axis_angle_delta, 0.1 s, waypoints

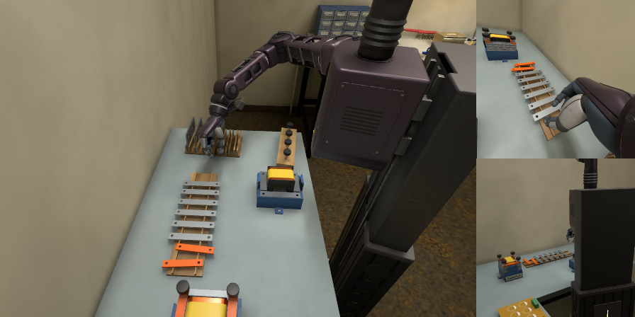R 401 -16 121, -34 26 -91, 58 82 2, 12, tips 13 21 104, 13 55 104, 6 37 61, -9 34 55, -18 33 49. Base. Camera 116 565 662, 25 -71 -66, -94 -34 1

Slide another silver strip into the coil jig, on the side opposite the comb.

position: 1.1 1.1 -0.4; rotation: -0.09 -0.24 0.97 10.2; gripper: 1.6; thumb: 0.0 -0.2 0.0; index: 0.0 0.5 0.0; middle: -0.1 0.0 0.1; ring: 0.1 0.0 0.1; little: 0.0 0.0 0.0
base: -0.1 0.0 0.0
